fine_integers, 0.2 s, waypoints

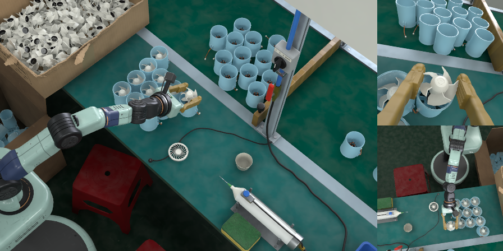R 620 -140 88, 86 -6 -51, -9 -100 -3, 44. Camera -63 -751 1541, 36 32 -87, 69 -72 2
62003,-13965,8810,27066,-1369,15486,4413

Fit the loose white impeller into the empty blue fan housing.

62000,-13954,8693,27053,-1369,15494,4100
